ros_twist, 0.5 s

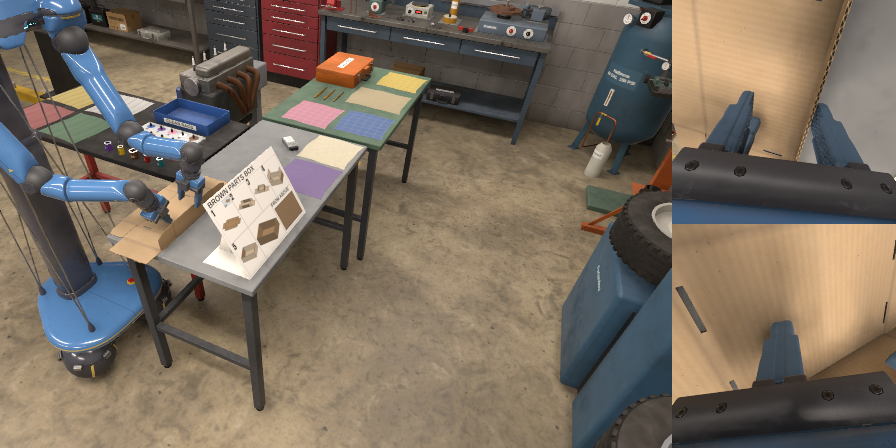R 499 81 16, -1 47 -88, -3 88 47, 0. L 553 158 80, -22 -1 -98, 98 5 -22, 60. Base. Camera 1580 -881 1093, -29 72 -62, 91 42 6

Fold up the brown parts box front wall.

right_twist: {linear: {x: 0.000, y: 0.000, z: 0.000}, angular: {x: 0.00, y: 0.00, z: 0.00}}
right_gripper: {position: 0.000}
left_twist: {linear: {x: -0.040, y: -0.002, z: -0.011}, angular: {x: 0.01, y: -0.10, z: -0.01}}
left_gripper: {position: 0.060}
cmd_vel: {linear: {x: 0.000, y: 0.000}, angular: {z: 0.000}}
